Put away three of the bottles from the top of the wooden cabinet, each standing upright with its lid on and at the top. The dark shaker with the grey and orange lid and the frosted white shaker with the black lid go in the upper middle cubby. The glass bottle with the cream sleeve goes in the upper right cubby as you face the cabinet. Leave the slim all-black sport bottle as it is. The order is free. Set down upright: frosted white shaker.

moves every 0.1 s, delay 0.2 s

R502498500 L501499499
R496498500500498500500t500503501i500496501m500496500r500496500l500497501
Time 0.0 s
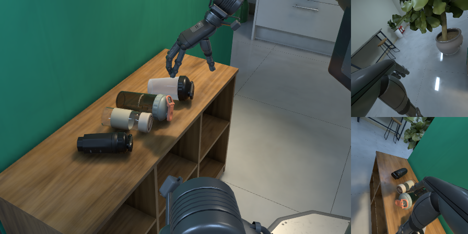C538 R516649513500600500403500474114t518487647i525624648m505625649r485625645l467623622e588554580 L482629305500600500597500526114t518513647i525376648m505375649r485375645l467377622e568633304

R488498500499494500500t500505501i500495501m500495500r500495500l500497502
R481498499498491500500i500495500m500495500r500495500
R477497499498490501500i500499500m500499500r500496500l500499501
R476496499497489501500t500509502i500496501m500497500r500498500l500498501
R476496499497489501500t500502500i500499500m500498500l500501500
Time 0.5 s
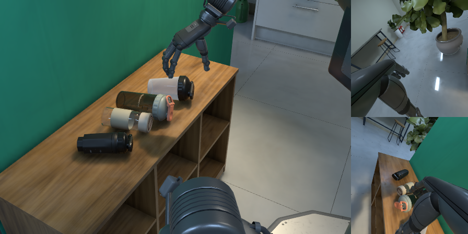C538 R512649513501600499405500468109t518492648i525618649m505620649r485620645l466620624e588558581 L482629305500600500597500526114t518513647i525376648m505375649r485375645l467377622e568633304

R477496500497489501500t500505501i500497500l500499501
R478496501497489502500t500510501i500494500m500497500
R478496502497489502500t500497499i500501500m500499500
R478495502496489502500
R479495503496489502500m500501500
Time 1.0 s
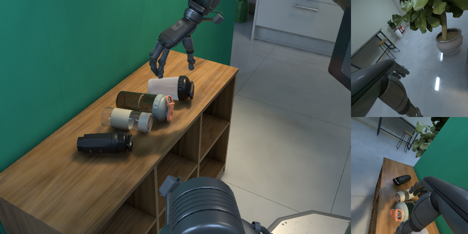C538 R503648513501600495411498455099t518499649i525614650m505617649r485618645l467618625e588568581 L482629305500600500597500526114t518513647i525376648m505375649r485375645l467377622e568633304

R479495504496488503500m500501500
R480494505496488503500
R480494506495488503500
R481493507495487503500
R482493508495487504500
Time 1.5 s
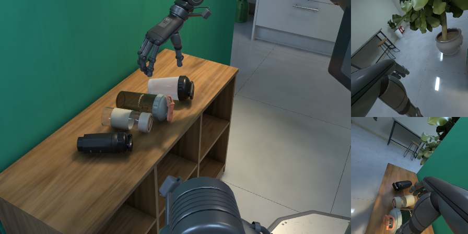C538 R492646514499599489421493440105t518494648i525617650m505617649r485618645l467618625e585578579 L482629305500600500597500526114t518513647i525376648m505375649r485375645l467377622e568633304

R483492510494487505500
R483492512493487505500
R484491515493486505500
R486490516492485506500
R488489519491484507500
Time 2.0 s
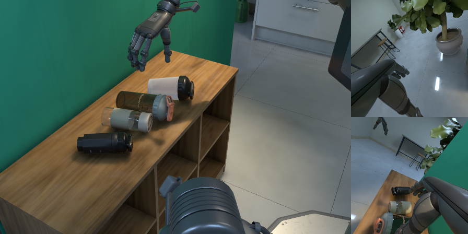C538 R484644518497598480434483427105t518494648i525617650m505617649r485618645l467618625e581585577 L482629305500600500597500526114t518513647i525376648m505375649r485375645l467377622e568633304

R490488522490483508500
R492487522490484509500
R495487520491486509500
R498490515493490507500
R500494510496493504500
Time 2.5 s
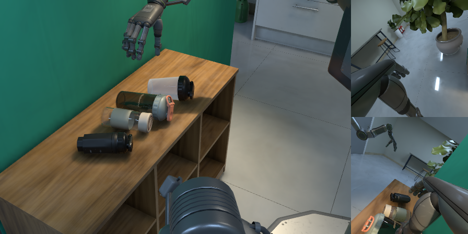C538 R479639526493594466454466418106t518494648i525617650m505617649r485618645l467618625e575590574 L482629305500600500597500526114t518513647i525376648m505375649r485375645l467377622e568633304

R500496505
R501497502499498501500
R501498501
hold
hold
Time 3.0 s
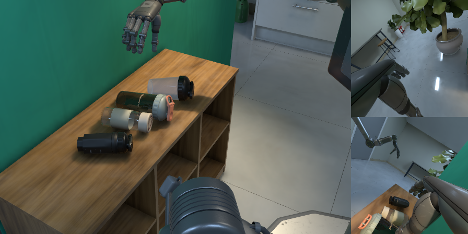C538 R478637529491591460463459416106t518494648i525617650m505617649r485618645l467618625e572593573 L482629305500600500597500526114t518513647i525376648m505375649r485375645l467377622e568633304

hold
hold
hold
R502498499
R503497498
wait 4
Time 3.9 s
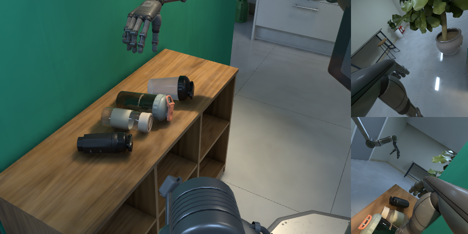C538 R478637529491591460463459416106t518494648i525617650m505617649r485618645l467618625e572592573 L482629305500600500597500526114t518513647i525376648m505375649r485375645l467377622e568633304

R501500500 L501501500
R502505500e498510498 L501506500e499507502
R502513500e498517498 L502514500e499515501
R502522499e498526498 L502523499e500523501
R501529499e497532497 L501530499e501528502
R501530499e497534497 L501531499e501529502
R501528499e497532498 L501529499e500529502
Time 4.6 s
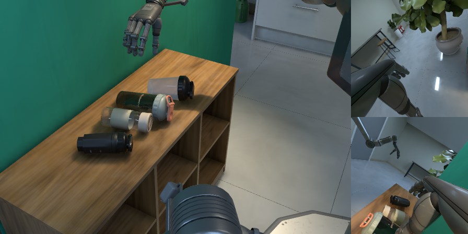C538 R479641529491591460463459416106t518494648i525617650m505617649r485618645l467618625e572596573 L482633305500600500597500526114t518513647i525376648m505375649r485375645l467377622e568637304

R501527499e498532498 L501527500e499528501
R501528499e498532498 L501528500e499528501
R501527500e498531498 L501527499e499528501
R501526500e498530498 L501527499e499527501
R502525500e498529499 L501525499e499526501
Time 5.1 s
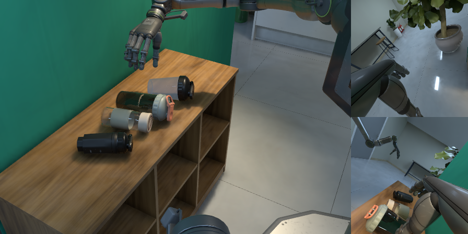C538 R479654529491591460463459416106t518494648i525617650m505617649r485618645l467618625e572609572 L482646305500600500597500526114t518513647i525376648m505375649r485375645l467377622e569649304

R502525499e498529499 L501525499e499526501
R502524499e498528499 L501524499e498526501
R501519499e498525500 L501520500e496523499
R501512500 L501512500e496516499
hold
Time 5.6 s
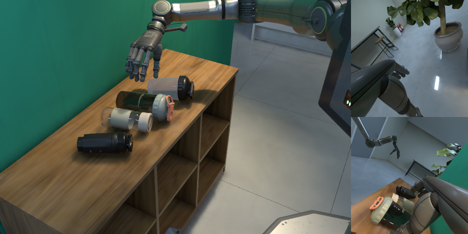C538 R479664529491591460463459416106t518494648i525617650m505617649r485618645l467618625e572620572 L482656305500600500597500526114t518513647i525376648m505375649r485375645l467377622e569660304

hold
hold
R501499499
R501499499
hold
R501501498
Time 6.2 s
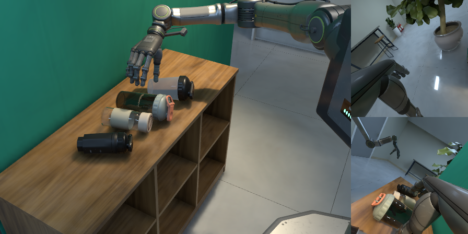C538 R479668529491591460463459416106t518494648i525617650m505617649r485618645l467618625e572624573 L482660305500600500597500526114t518513647i525376648m505375649r485375645l467377622e568664304

R500509494
R499518489
R498525486 L501500499
R498528485
R498527486
R499524487
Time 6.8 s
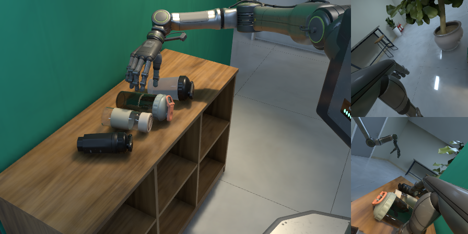C538 R478672527491591460463459416106t518494648i525617650m505617649r485618645l467618625e572629571 L482660305500600500597500526114t518513647i525376648m505375649r485375645l467377622e568664304

R499521489
R499518491t500503500i500499500m500498500r500498500l500501499
R499515492501500500500t500505500i500496500m500495500r500495500l500499500
R500511494t500505500r500495500l500501500
R501506496t500505500i500497500m500495500r500495500
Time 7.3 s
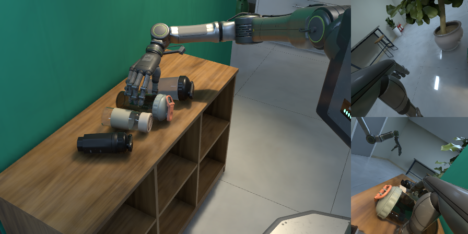C538 R477684522491591459463459416105t518494648i525617650m505617649r485618645l467618625e570638567 L482660305500600500597500526114t518513647i525376648m505375649r485375645l467377622e568664304

Rt500505500i500497500m500495500r500495500l500498501
Rt500505500i500497500m500495500r500495500l501499500
Rt500505500i500497500m500495500r500495500l500499500
Rt500505500i500497500m500495500r500495500l500501500
Rt500505500i500497500m500495500r500495500l500498502
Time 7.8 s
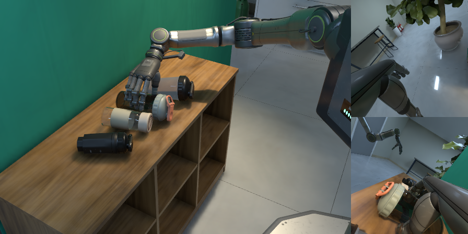C538 R477687520491591460463460416089t518503648i525611650m505609649r485610645l467617625e570641565 L482660305500600500597500526114t518513647i525376648m505375649r485375645l467377622e568664304

Rt500499500i500497500m500495500r500495500l500494503
Rt500498500i500497500m500495500r500495500l500499500
Ri500497500m500501500r500495500l500499500
Ri500497500m500502500r500495500l500498501
Ri500497500m500502500r500495500l501494503
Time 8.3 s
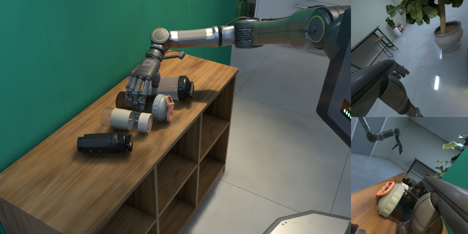C538 R477687520491591460463460416081t518505648i525606650m505602649r485602645l467613627e570641565 L482660305500600500597500526114t518513647i525376648m505375649r485375645l467377622e568664304

Ri500497500r500501500l501491503
Rt500501500i500497500r500501500l500498501
Ri500496500l500499500
Rl500497500
Rt500508501i500498500m500498500r500499500l500492501
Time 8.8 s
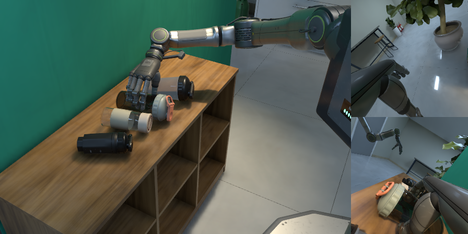C538 R477687520491591460463460416081t518504648i525602650m505604649r485600645l467607629e570641565 L482660305500600500597500526114t518513647i525376648m505375649r485375645l467377622e568664304

Rt501521500i500493500m500495500r500498500
Rt501531498i500487499m500492499r500496500
Rt501530497i500484499m500493499
R501493500t501530497i500482499m500492499r500495500l500498500
R501484502t501530496i500482498
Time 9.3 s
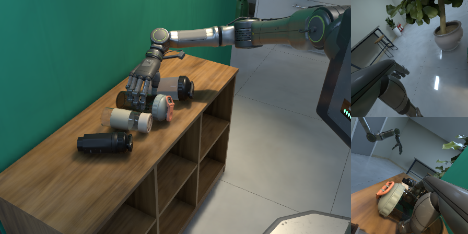C538 R477687520491591460463460416076t518508648i525602650m505602649r485600645l467601630e570641565 L482660305500600500597500526114t518513647i525376648m505375649r485375645l467377622e568664304

R505474501501498501500m500492499
R511467497504495502500
R518463489507490505500
R525462480510486507500
R530466472511483508500
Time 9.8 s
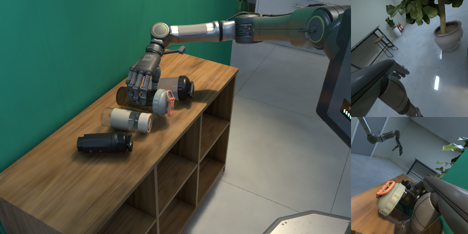C538 R477682521491592461464460416075t519508648i525601649m505601649r485599645l467599630e571636568 L482660305500600500597500526114t518513647i525376648m505375649r485375645l467377622e568664304

R533471467512482509500
R535479465512481509500
R535485464512481509500
R536493463511481509500
R537500464511481510500
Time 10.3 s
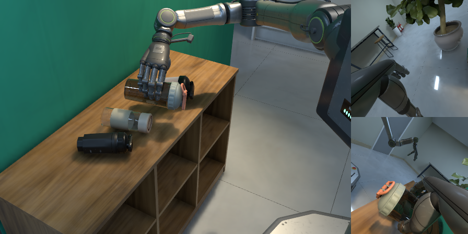C538 R489668511488596474490473404075t519508648i525601649m505601649r485599645l467599630e574621574 L482660305500600500597500526114t518513647i525376648m505375649r485375645l467377622e568664304

R538508465510481510500
R539515467510481511500
R539522470510481511500t499530497
R539527472510481511500
R539532475510481511500
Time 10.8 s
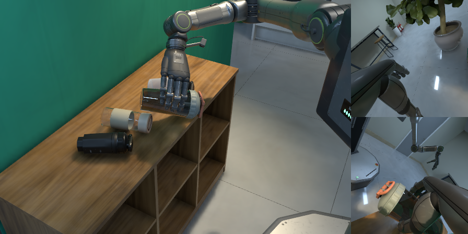C538 R503670497479597486519490402075t519508648i525601649m505601649r485599645l467599630e576620575 L482660305500600500597500526114t518513647i525376648m505375649r485375645l467377622e568664304

R538536478510481511500
R535537482510483510500
R531536486510485510500
R522528490508489507500
R513516494505493504500
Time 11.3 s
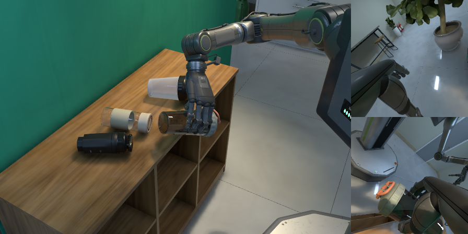C538 R517682488467594492542507410075t518508648i525601649m505601649r485599645l467599630e581640569 L482660305500600500597500526114t518513647i525376648m505375649r485375645l467377622e568664304

hold
hold
hold
R503500500501499500500
R509512498503496503500
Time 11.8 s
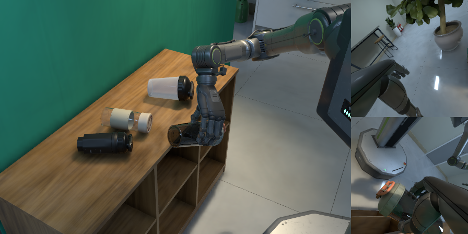C538 R524691485461592496552519417075t518508648i525601649m505601649r485599645l467599630e585652563 L482660305500600500597500526114t518513647i525376648m505375649r485375645l467377622e568664304

R515526497507492506500
R518541499511489508500
R516549502515487510500
R511552506517488510500
R506552508518489510500
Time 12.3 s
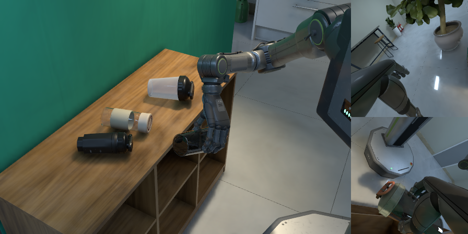C538 R527698485456590498557527422075t518508648i525601649m505601649r485599645l467599630e591662558 L482660305500600500597500526114t518513647i525376648m505375649r485375645l467377622e568664304

R501548510519491509500
R498544510520492509500
R495540510521493508500
R493536510521494507500
R491532509522494505500
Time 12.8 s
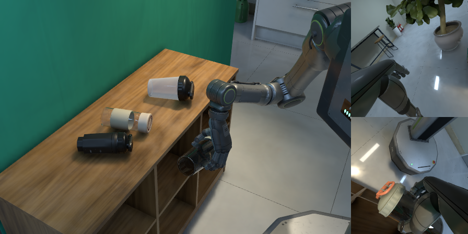C538 R528719489443581512562552442075t518508648i525601649m505601649r485599645l467599630e606684535 L482660305500600500597500526114t518513647i525376648m505375649r485375645l467377622e568664304

R489527508523494504500
R488522506523494503500
R487518505524495502500
R487515504524495501500
R485511504525495500500
